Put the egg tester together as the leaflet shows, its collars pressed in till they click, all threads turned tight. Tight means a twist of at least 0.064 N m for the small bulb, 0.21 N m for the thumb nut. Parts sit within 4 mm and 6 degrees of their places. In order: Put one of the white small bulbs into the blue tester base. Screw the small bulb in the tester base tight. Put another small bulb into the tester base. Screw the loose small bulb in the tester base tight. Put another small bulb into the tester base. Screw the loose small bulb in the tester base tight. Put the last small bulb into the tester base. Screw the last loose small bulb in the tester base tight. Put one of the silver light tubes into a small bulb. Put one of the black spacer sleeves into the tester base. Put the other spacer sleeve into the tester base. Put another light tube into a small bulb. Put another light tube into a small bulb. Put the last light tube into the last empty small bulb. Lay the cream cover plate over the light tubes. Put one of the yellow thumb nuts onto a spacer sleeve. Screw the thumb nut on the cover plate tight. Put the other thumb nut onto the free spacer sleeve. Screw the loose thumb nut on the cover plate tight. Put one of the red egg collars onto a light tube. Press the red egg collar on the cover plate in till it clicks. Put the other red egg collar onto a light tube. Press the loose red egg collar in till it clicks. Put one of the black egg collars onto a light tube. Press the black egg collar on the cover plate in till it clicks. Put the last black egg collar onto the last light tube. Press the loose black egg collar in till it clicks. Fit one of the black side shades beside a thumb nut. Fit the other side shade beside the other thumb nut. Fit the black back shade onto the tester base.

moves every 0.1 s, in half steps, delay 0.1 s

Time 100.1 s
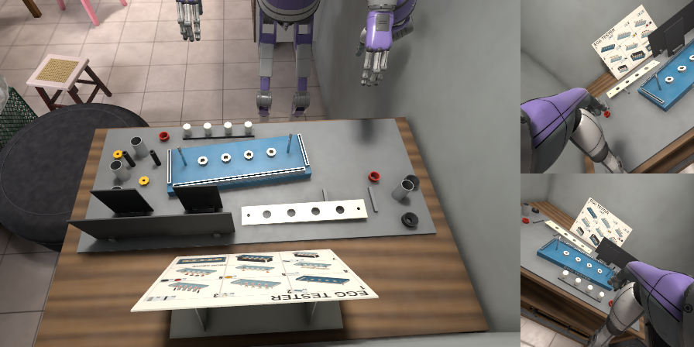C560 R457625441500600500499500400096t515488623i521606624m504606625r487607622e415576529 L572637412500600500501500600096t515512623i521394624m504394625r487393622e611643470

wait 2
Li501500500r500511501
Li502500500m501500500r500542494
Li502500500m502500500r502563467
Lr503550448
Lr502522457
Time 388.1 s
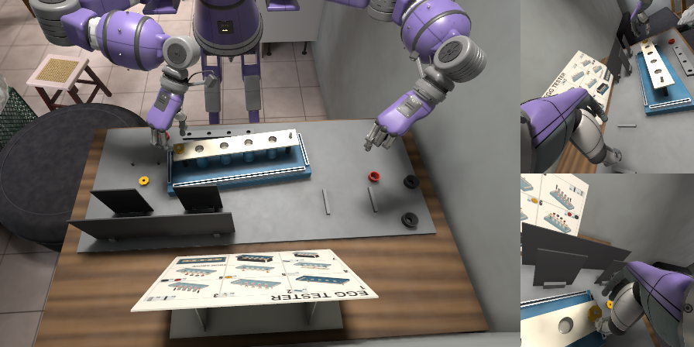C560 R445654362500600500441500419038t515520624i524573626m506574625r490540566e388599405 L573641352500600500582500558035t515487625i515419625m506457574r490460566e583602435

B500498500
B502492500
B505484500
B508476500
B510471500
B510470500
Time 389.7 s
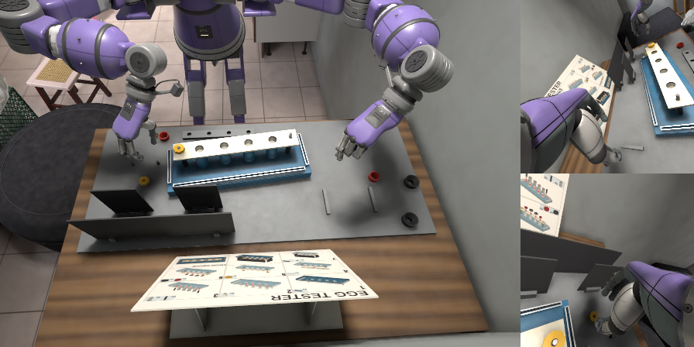C560 R427654355500600500441500419038t515520624i524573626m506574625r490540566e370599398 L555641345500600500582500558035t515487625i515419625m506457574r490460566e564602428

hold
Lm500500501
Lt500504500i502495501m500500507
Lt500512500i504487501m499494525
Lt500520499i505483500m499470544
Lt501520499i506485499m500448541
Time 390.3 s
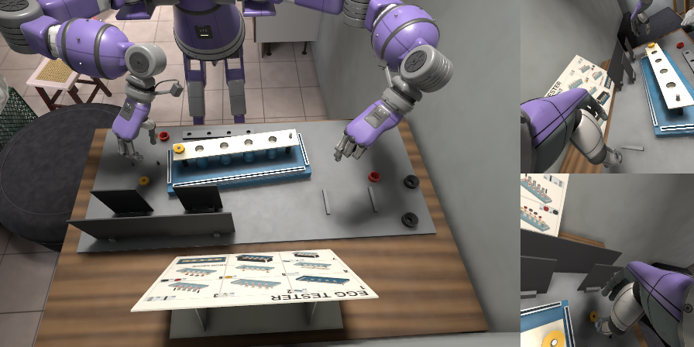C560 R427654355500600500441500419038t515520624i524573626m506574625r490540566e370599398 L555641345500600500582500558038t514490625i516415626m506457579r490460566e564602428

Lt501513498i505488498m501452523
Lm502465506
Lm501483500
hold
hold
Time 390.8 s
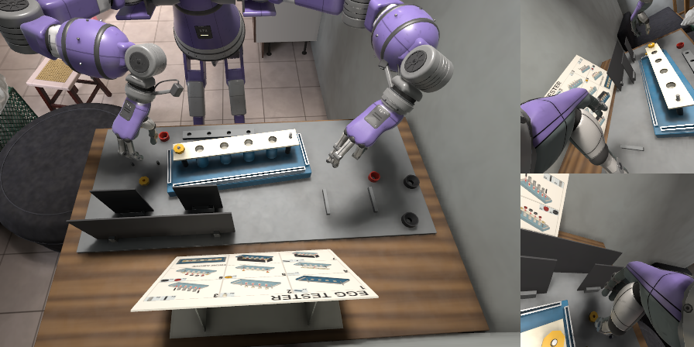C560 R427654355500600500441500419038t515520624i524573626m506574625r490540566e370599398 L555641345500600500582500558096t515511623i523395624m506398626r490460566e564602428

hold
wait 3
R499480498 L498478501
R496460495500496500500 L490458502t500491502i500503501m500503500
R486464484500474500500 L460466502500498500500t500486502i500508501m500508500
R476480470500452500500 L426490502500496500500t499484501i501512501m500512500
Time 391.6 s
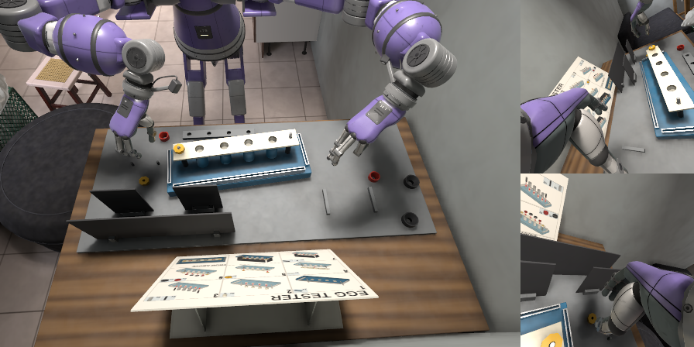C560 R427651354500600500441500419038t515520624i524573626m506574625r490540566e369597399 L554638345500600500582500558096t515512623i523394624m506394625r490460566e564600428

R468486459500438500500 L401506503500496500500t499488500i501509500m500512500
R464488456500436500500e441504541 L393514504500496500500t500490499i500505498m500512500e503496509
R464490456500436500500 L391518505500494500500t500488500i500507499m500512500e499490503
R467490457499434498500 L391518505501494502500t500491500i500510500m500512500
R467490457499434498500 L391520505501496502500i500512500m500512500
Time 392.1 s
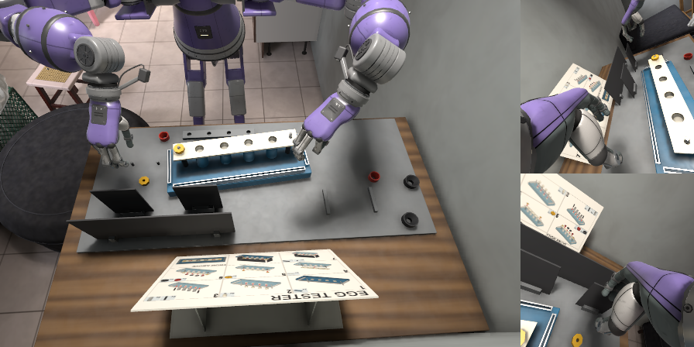C560 R418646344499600500490500400038t515520624i524573626m506574625r490540566e355598408 L529637346501600500579499561062t515489624i524410625m506413625r490460566e565598430

R464490456499434498500 L390518503498496501500t500497500i500511500m500505500
R464490454499434498500e490510508 L388518503498494501500i500505500m500505500e478490474
R466492455499434498500e502508495 L389518505t500497500i500505500e471484468
R467490457497436499500 L391518505501496502500t500497500e463480463
R468492459498440501500 L391520505501494502500t501484497i499509498m500508498r500500498
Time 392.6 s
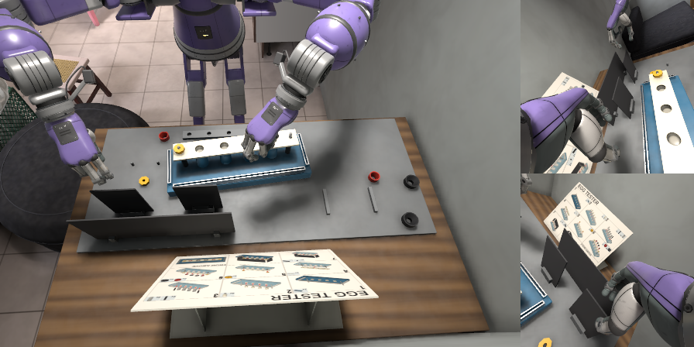C560 R409643332500600501550501413038t515520624i524573626m506574625r490540566e351602411 L499642347501600500576500565042t515482624i524424626m506425625r490460566e559596423

R471492462498444501500 L386518504500494500500t500497500i500502500m500502500r500499500
R475494469500452500500 L389518505500494500500t500503500i500498500m500498500r500500501
R479494474500460500500 L387520506m500496501r500500501e436482455
R484496480498470501500 L393518504498496501500
R491498488498482501500 L393516504498494501500
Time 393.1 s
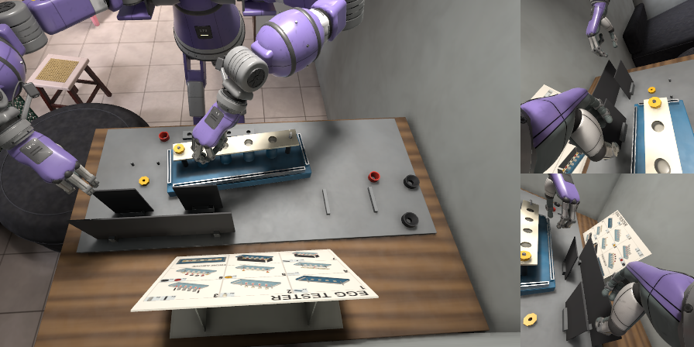C560 R402641323501600501584500445038t515520624i524573626m506574625r490540566e360605403 L469648349500600501573499568037t515479624i523427625m506427625r490460566e545592411

L388518503499494503500
R500500500 L390518503499494503500e414494464
L387518506500496500500e405494467
L389516505500496500500e405498474
L391520505498494501500e404508478
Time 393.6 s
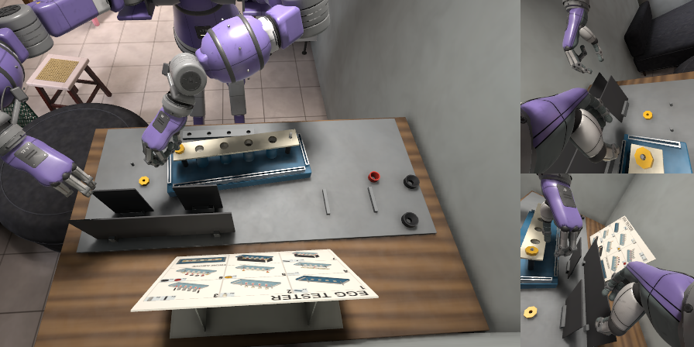C560 R401641322500600500588499452038t515520624i524573626m506574625r490540566e363605401 L442652349500600500570500572039t515480624i523426625m506426625r490460566e522590400

L401526503498494501500e409512485
L412540503500496500500e415522489
L439558502
L467578502498498501500
L489584500
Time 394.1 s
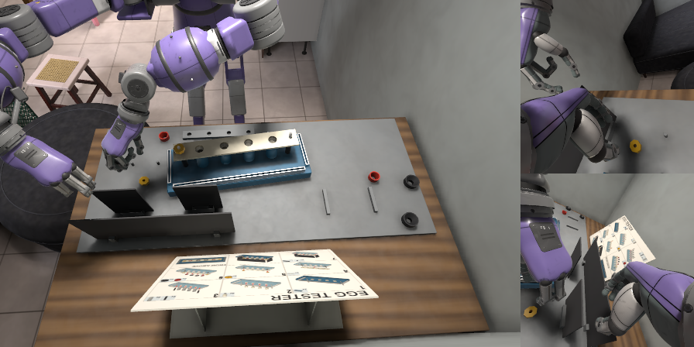C560 R401641322500600500588500452038t515520624i524573626m506574625r490540566e363605401 L415662351500600501567499574039t515480624i523426625m506426625r490460566e499595396

L497580499e495562493
L500566500e498558494
L500554500e501548497
L500528500e502528499
L500510500
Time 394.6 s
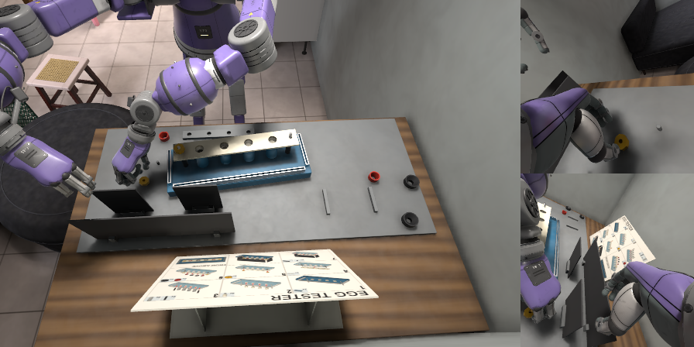C560 R401641322500600500588500452038t515520624i524573626m506574625r490540566e363605401 L413680351500600500566500575039t515480624i523426625m506426625r490460566e496609395

hold
hold
hold
hold
L501518504
L502534506e504534500
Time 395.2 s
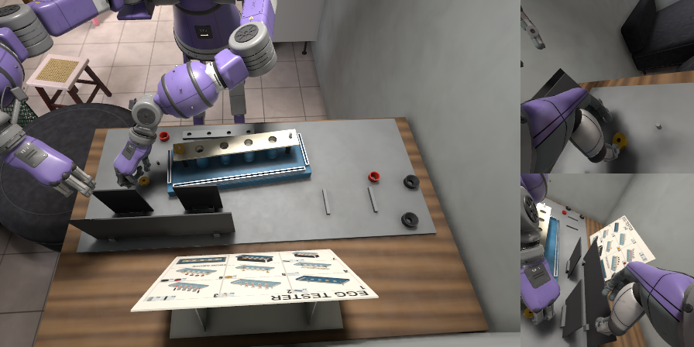C560 R401641322500600500588500452038t515520624i524573626m506574625r490540566e363605401 L413682351500600500566500575039t515480624i523426625m506426625r490460566e497611395

L501540504e503544501
L500536500e499536503
L499528498
L500520500
L500510500
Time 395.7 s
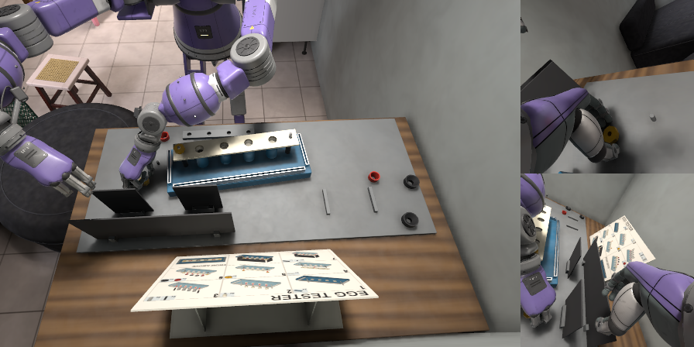C560 R401641322500600500588500452038t515520624i524573626m506574625r490540566e363605401 L413691351500600500566500575039t515480624i523426625m506426625r490460566e497619395

hold
hold
Lt500498500i500502500m500503500
Lt500495500i500504500m500505500
Li500504500m500505500
Li500504500m500505500
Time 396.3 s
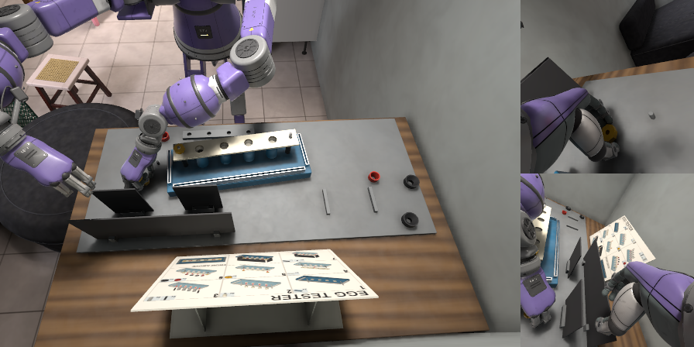C560 R401641322500600500588500452038t515520624i524573626m506574625r490540566e363605401 L413692351500600500566500575034t515478624i523428625m506429625r490460566e496620395

Lt500497500i500504500m500505500
Li500504500m500505500
Lt500497500i500504500m500505500
Lt500502500i500504500m500500499
Li500504500m500499499
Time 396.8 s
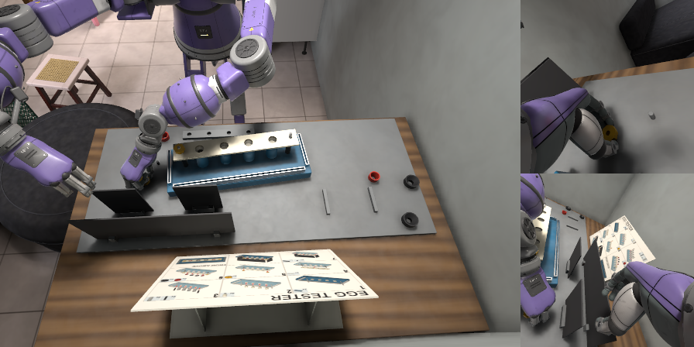C560 R401641322500600500588500452038t515520624i524573626m506574625r490540566e363605401 L413692351500600500566500575025t515475624i523434625m506435626r490460566e496620395

Li500504500
Lt500499500i501500500
Lt500495500i500501500m500502500r500500499
Lr500500497
Lt500495499i499502499
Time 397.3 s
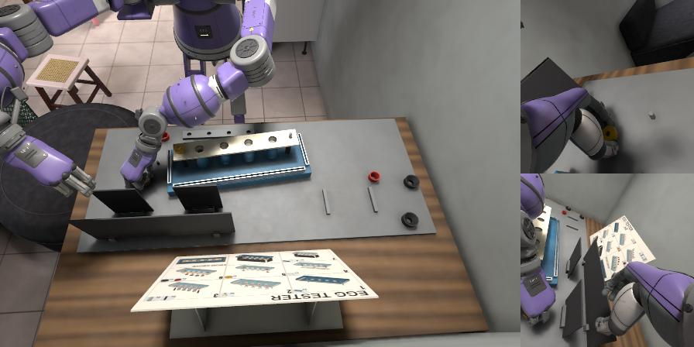C560 R401641322500600500588500452038t515520624i524573626m506574625r490540566e363605401 L413692351500600500566500575024t515475624i524437626m506435625r490460565e496620395

Lt500495499i499503499m500503499r500500497
Lr500499498
Lr500499498
L500496500
L500476500
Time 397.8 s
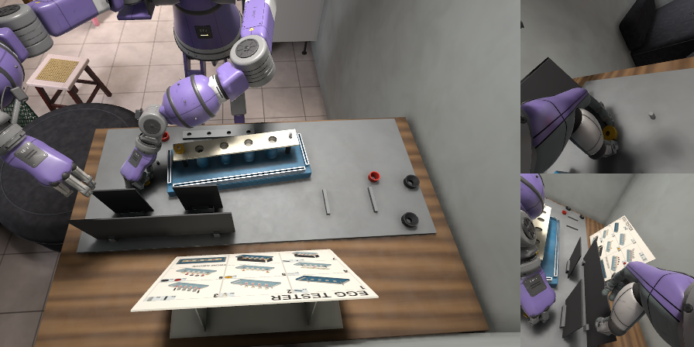C560 R401641322500600500588500452038t515520624i524573626m506574625r490540566e363605401 L413692351500600500566500575023t515475624i523437625m506436625r490459561e496620395

L500450500
L500424500
L500406500e512440498
L500396500r500500499e511434500
L501390502t500494499i500503499e510436503
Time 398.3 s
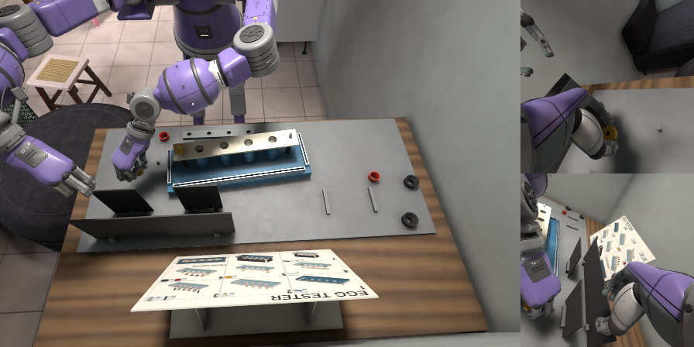C560 R401641322500600500588500452038t515520624i524573626m506574625r490540566e363605401 L413677351500600500566500575023t515475624i523437625m506436625r490459561e499611394

L512400504m500503499e519442506
L527416505r500500499
L555444509t501494499
L580470515
L599486520
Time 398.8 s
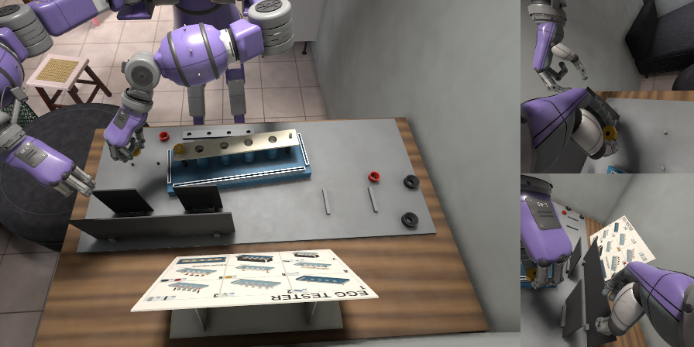C560 R401641322500600500588499452038t515520624i524573626m506574625r490540566e363605401 L422653353500600500566500575023t515474624i524437625m507436625r490459559e507597396

L606494522e603488525
L611498523e602492532
L611500523e600500539
L606502522e596502545
Re500500500 L608500521e592502553
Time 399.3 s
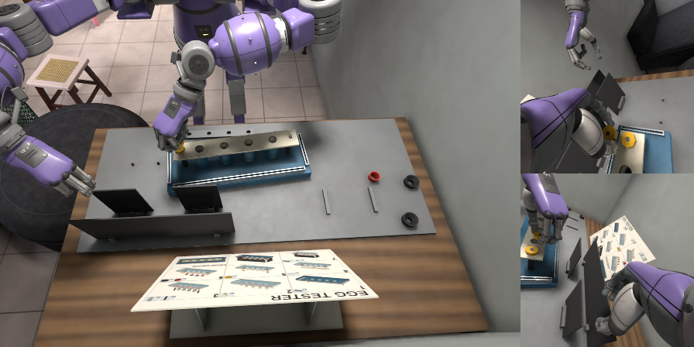C560 R401641322500600500588499452038t515520624i524573626m506574625r490540566e363605401 L450651359500600499566501575023t515474624i524437625m507436625r490459559e534595403

L609498523e589506561
L609500523e585512567
L611498523e580514572
L608498521e574514577
L608498521e564512579
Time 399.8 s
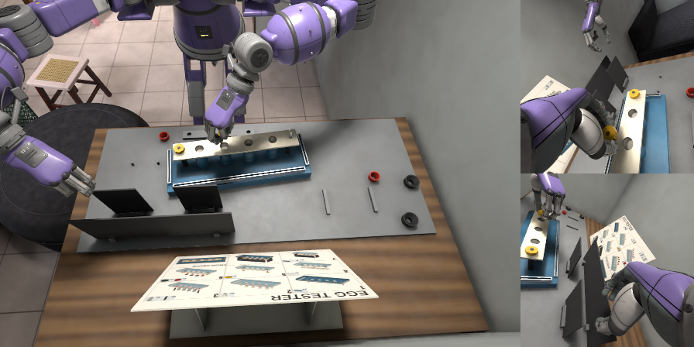C560 R401640322500600500588499452038t515520624i524573626m506574625r490540566e363605401 L479651365499600499566501575023t515474624i524437625m507436625r490459559e558598420

L608500521
L606498522
L606498522
L601498520
L592500519
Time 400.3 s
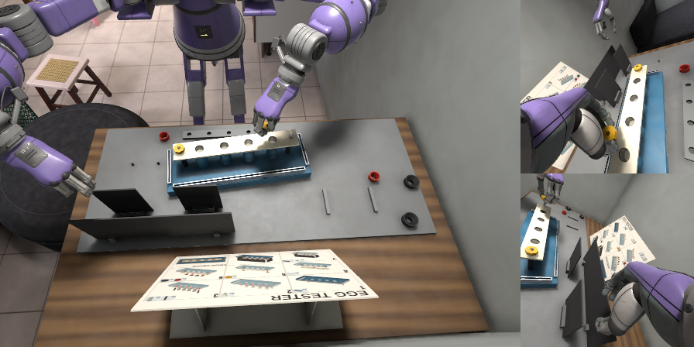C560 R401641322500600500588499452038t515520624i524573626m506574625r490540566e363605401 L508650371499600500566501575023t515474624i524437625m507436625r490459559e573603443

L576508514
L551518511
L527528505
L509534501
L502524499
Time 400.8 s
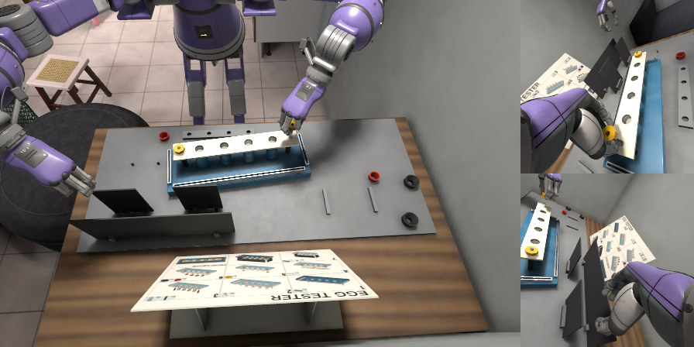C560 R401641322500600500588500452038t515520624i524573626m506574625r490540566e363605401 L523655374500600500566500575023t515474624i524437625m507436625r490459559e577607455

L500508500
hold
hold
L500508500
L498514501
L498514501
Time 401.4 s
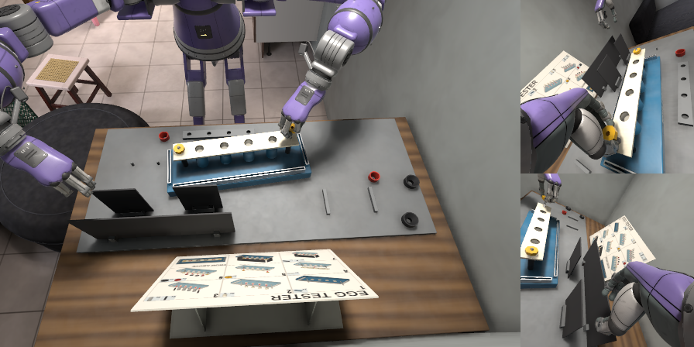C560 R401641322500600500588500452038t515520624i524573626m506574625r490540566e363605401 L523657374500600500566500575023t515474624i524437625m507436625r490459559e577608455

L498510501
L500508500
L500508500
L502508499
L500508500
